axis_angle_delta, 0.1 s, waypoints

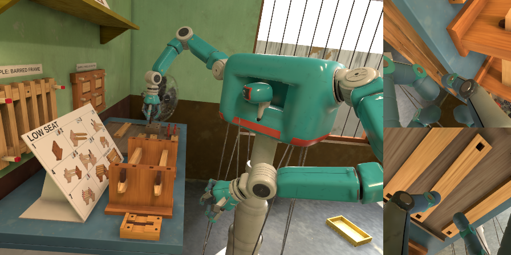R 242 -570 163, 1 1 -100, -77 64 0, 25, tips 0 -19 123, 96 0 108, 0 19 123, -96 0 109. L 432 69 79, 20 -71 -68, 81 -27 52, 6, tips 0 0 123, 19 0 91, 0 -19 91, -19 0 91. Base. Camera 866 456 505, -64 -70 -31, -76 65 10

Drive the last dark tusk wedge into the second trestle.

right position: -3.1 -5.9 -0.9; rotation: 0.34 -0.77 0.53 1.1; gripper: 2.4; thumb: 0.0 0.0 0.0; index: 0.1 0.0 0.0; middle: 0.0 0.0 0.0; ring: 0.1 0.0 0.0
left position: 0.0 0.0 0.0; rotation: 0.79 0.56 -0.27 0.5; gripper: 0.5; thumb: 0.0 0.0 0.1; index: -0.1 0.0 0.1; middle: 0.0 -0.1 0.0; ring: 0.1 0.0 0.1
base: 0.0 0.0 0.0
